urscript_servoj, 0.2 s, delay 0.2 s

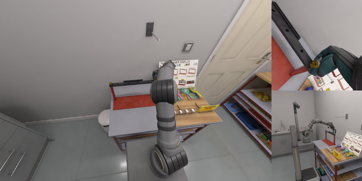R joints -13 33 -42 85 56 47 -61, 591 -98 1050, 0 0 -100, 98 20 0, 17, tips 12 18 104, 14 58 105, 5 36 61. Torso joints 582. Base. Head -8 47. Camera 19 148 1554, 67 -9 -73, -14 -99 0
servoj([-0.2330, 0.5705, -0.7289, 1.4842, 0.9847, 0.8203, -1.0629])
rq_move(201)
set_thumb([0.012, 0.018, 0.104])
set_index([0.014, 0.058, 0.105])
set_middle([0.005, 0.036, 0.061])
set_torso([0.582])
set_base([0.000, 0.000, 0.0000])
set_head([-0.1389, 0.8212])

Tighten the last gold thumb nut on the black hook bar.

rq_move(239)
set_thumb([-0.002, 0.027, 0.104])
set_index([0.026, 0.049, 0.104])
